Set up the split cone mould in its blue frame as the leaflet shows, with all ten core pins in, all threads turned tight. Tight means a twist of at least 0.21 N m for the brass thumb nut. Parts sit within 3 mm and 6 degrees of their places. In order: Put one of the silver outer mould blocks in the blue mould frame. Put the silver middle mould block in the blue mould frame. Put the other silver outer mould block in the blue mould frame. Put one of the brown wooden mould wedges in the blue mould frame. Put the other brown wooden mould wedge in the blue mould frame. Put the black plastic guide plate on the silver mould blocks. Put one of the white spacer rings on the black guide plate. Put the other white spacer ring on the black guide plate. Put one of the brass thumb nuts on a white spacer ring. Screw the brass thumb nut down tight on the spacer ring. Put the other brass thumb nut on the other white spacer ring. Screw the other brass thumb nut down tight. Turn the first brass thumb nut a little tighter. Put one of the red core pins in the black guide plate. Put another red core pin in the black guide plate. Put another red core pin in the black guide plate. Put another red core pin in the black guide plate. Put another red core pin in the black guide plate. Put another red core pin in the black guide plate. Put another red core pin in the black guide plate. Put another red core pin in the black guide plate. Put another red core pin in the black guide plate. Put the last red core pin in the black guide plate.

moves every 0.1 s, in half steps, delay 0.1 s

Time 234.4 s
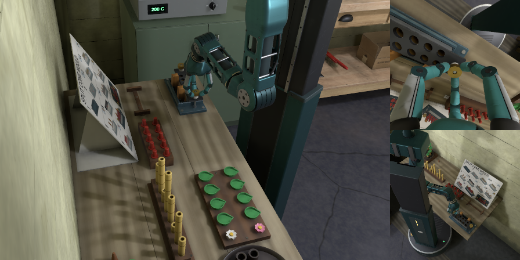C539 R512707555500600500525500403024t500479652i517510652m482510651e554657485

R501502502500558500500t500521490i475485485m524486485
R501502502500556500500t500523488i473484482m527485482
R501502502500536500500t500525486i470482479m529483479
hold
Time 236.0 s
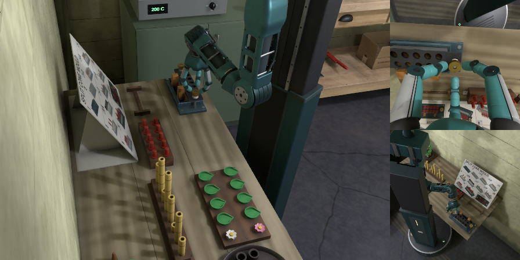C539 R513701555500600500484500401034t500474652i522513652m478513652e552657489

Rt500499500
Rm499501500
Rm499500500
R501498502t500502501i498499501m501499501
R497486495500496500500t500504500i496498500m506496500
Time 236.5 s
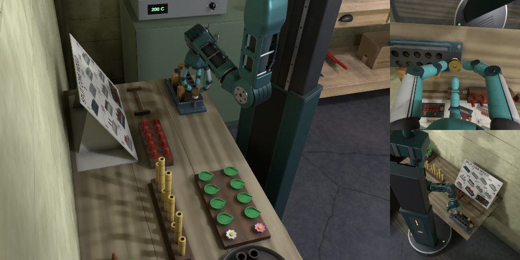C539 R512700555500600500484500401037t500473652i523513652m477513652e552657490

R489478488500492500500t500505500m503498500
R471486472500486500500t500505500i495497500m504498500
R454498454498478501500t500505500m504498500
R443506442498474501500t500503499i496498499m504498499
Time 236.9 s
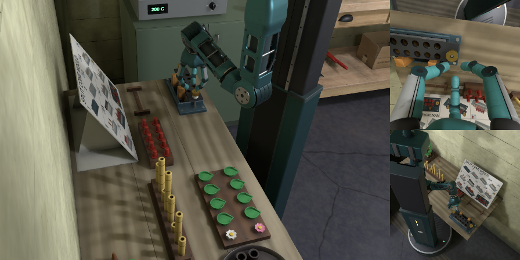C539 R506697549500600500495500400025t500480652i518510653m482510652e553657489

R439508437500472500500t500510495i487492493m513492493
R438510436500470500500t500502500i497498499m502499500
R437510437498470501500t500505498i493496497m506496497
R435510438498472501500t500508497i490494495m510494495
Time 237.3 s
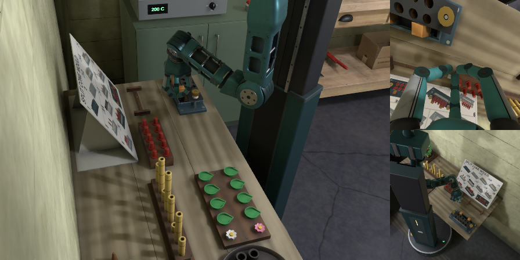C539 R492698534501600501517501401010t500485651i511506650m489507650e554657491

R438510438498472501500t500496502i505503503m495503503
R446510447497476502500
R459510458497482502500
R475516474498488501500m497502501
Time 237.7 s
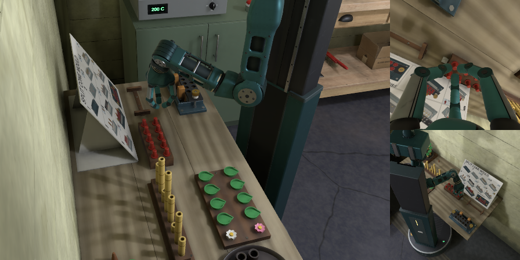C539 R480701522500600500534500406018t500482652i514508652m485509652e550658493

R486520487498492501500
R498516497
R501506502
hold
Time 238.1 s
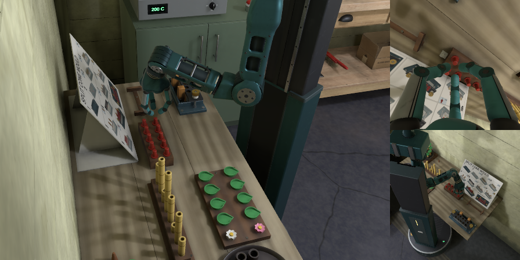C539 R478703520500600500538500407020t500481653i515509653m484509652e549658493

hold
hold
hold
R501500504
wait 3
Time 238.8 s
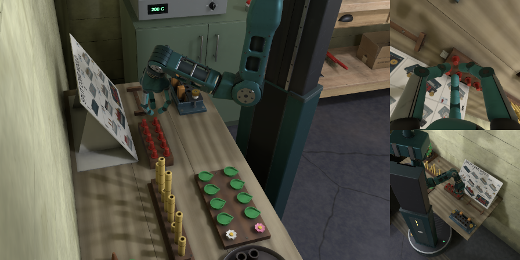C539 R477703520500600500537500407020t500481653i515509653m484509652e549658493

R502514503
R502528503
R504534502
R503534501
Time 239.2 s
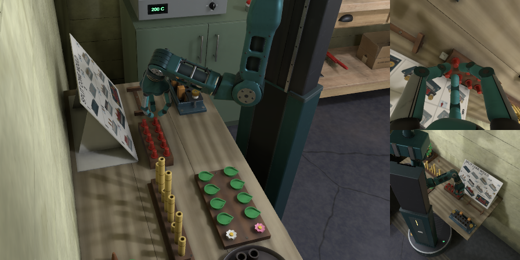C539 R478708521500600499537499407020t500481653i515509653m484509652e550658493

R503528501
R501520502
R501510502
R501504502
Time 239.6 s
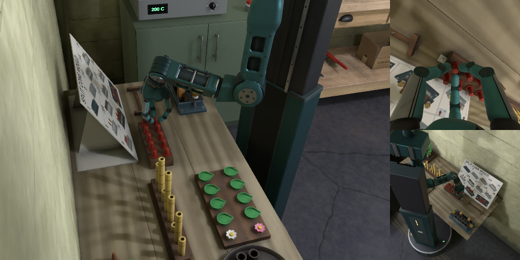C539 R478712520500600500537500407020t500481653i515509653m484509652e550658493

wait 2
Rt500503500i497499500m502499500
Rt500505500i496497500m504498500
Rt500505500i495497500
Rt500505500i495497500m504498500
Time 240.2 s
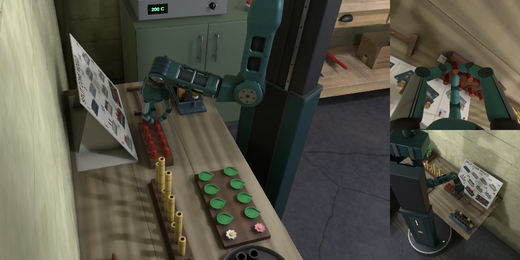C539 R478712520500600500537500407014t500485653i513507653m487508652e550658493

Ri499500500m504498500
Rt500502499i497498498m502499499
Rt500505497i492495495m506497496
Rt500507496i490494494m508496495
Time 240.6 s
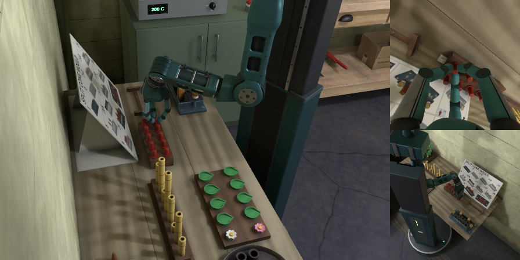C539 R478712520500600500537500407011t500487653i512507653m488507653e550658493

R502498503i491495495
R502480503t500506497
R501462502
R499452503500502500500
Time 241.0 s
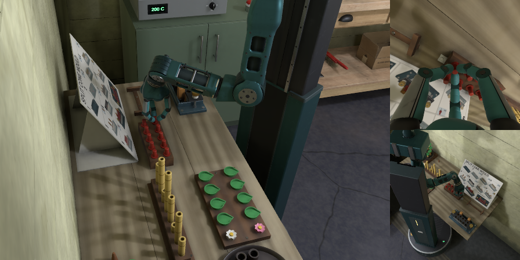C539 R478709521500600500537500407009t500487652i511506652m489507652e550658493

R502450506500504500500
R506456515500508500500
R509466528500514500500
R514476549500524500500
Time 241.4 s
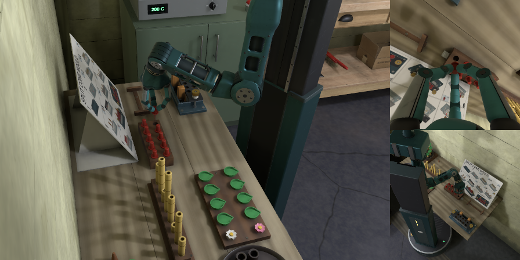C539 R478698523499600500533500406009t500487652i511506652m489507652e548658493

R520484567500530500500
R521490573499534498500
R521492573499536498500
R521490573502536499500t500507497i490494495m509495496
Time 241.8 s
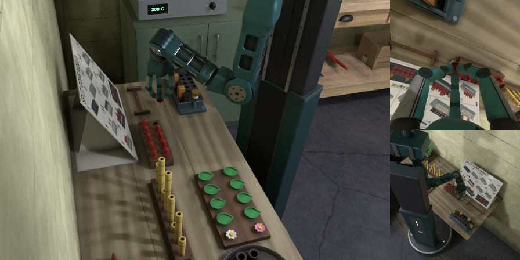C539 R482695536500600499510499400009t500487652i511506652m489507652e542657496

R521490573502536499500t500506497i492495496m507496496
R521492573500536500500t500507497i491495496m508496496
R523492572500536500500t500506497i492495496m507496496
R523490572502536499500i491495495
